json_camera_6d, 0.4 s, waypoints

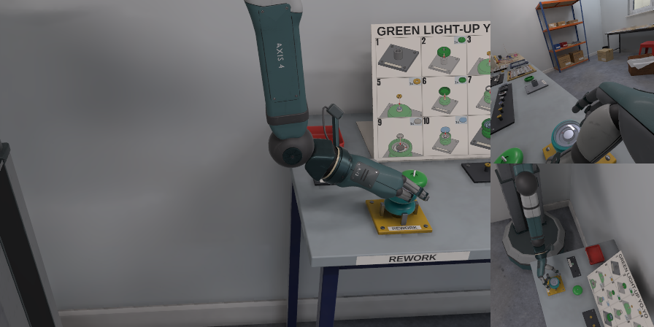R 284 41 961, 60 20 77, 68 38 -63, 53, tips 15 0 124, 15 94 125, 6 44 74. Camera 627, -2 -85 -53
{"arm": {"position": [0.284, 0.041, 0.961], "rotation": [0.421, -0.902, -0.092, 0.676, 0.380, -0.631], "gripper": 0.053, "thumb": [0.015, 0.000, 0.124], "index": [0.015, 0.094, 0.125], "middle": [0.006, 0.044, 0.074]}}

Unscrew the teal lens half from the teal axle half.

{"arm": {"position": [0.284, 0.052, 0.966], "rotation": [0.423, -0.901, -0.093, 0.674, 0.382, -0.632], "gripper": 0.054, "thumb": [0.015, 0.000, 0.124], "index": [0.015, 0.094, 0.125], "middle": [0.006, 0.043, 0.075]}}
